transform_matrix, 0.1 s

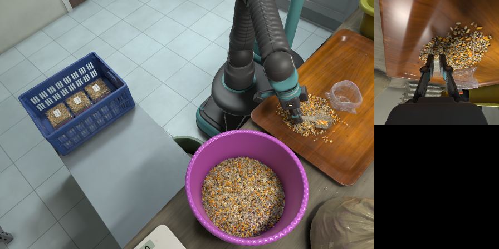R 340 436 817, -20 35 -91, -85 -53 -2, 11. Camera 904 594 1613, -33 -43 -84, -69 72 -10
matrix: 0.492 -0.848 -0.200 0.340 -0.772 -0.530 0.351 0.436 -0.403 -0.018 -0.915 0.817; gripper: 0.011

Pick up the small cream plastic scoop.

matrix: 0.552 -0.823 -0.135 0.343 -0.762 -0.564 0.319 0.435 -0.338 -0.073 -0.938 0.841; gripper: 0.000
